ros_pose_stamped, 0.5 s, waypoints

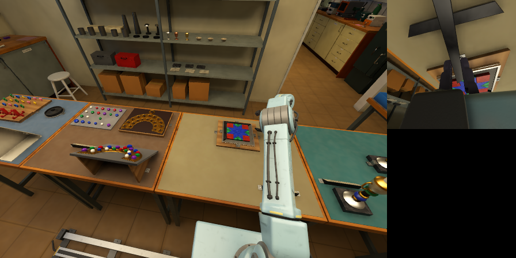R 726 -136 64, -1 5 -100, -99 11 1, 16. Base. Camera 20 198 703, 70 12 -71, 17 -99 0
pose: {position: {x: 0.7257, y: -0.1360, z: 0.0638}, orientation: {x: -0.666, y: 0.746, z: 0.021, w: 0.016}}
gripper: {position: 0.0165}
base: {forward: 0.0000, left: 0.0000, turn_left: 0.000}

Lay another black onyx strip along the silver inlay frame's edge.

pose: {position: {x: 0.7240, y: -0.1039, z: 0.0648}, orientation: {x: -0.424, y: 0.905, z: 0.033, w: 0.015}}
gripper: {position: 0.0000}
base: {forward: 0.0000, left: -0.0003, turn_left: 0.000}
